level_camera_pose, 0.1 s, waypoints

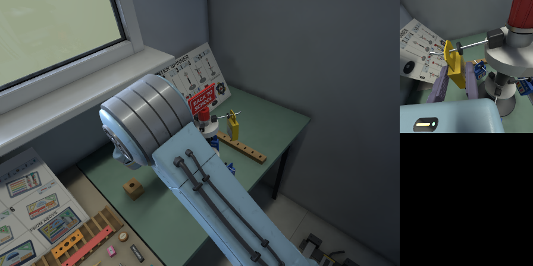R -84 477 552, 67 18 72, 73 1 -68, 31. Base. Camera 738, -6 69 72, 100 8 0
R479619388567518572573501432031 B500500500

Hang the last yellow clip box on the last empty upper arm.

R473618382567518572573501432031 B500499500
